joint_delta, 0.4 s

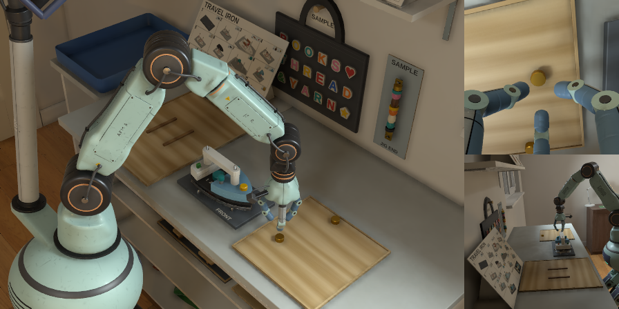R joints 38 20 109 8 44 -92, 347 -278 77, 0 1 -100, 66 75 0, 33, tips 0 -24 147, 21 12 147, -22 12 147. Torso joints 245. Base. Camera -560 -1107 1261, 52 58 -62, 75 -66 0

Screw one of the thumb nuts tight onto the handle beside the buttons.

R501534505503458478501t500500500i500500500m500500500
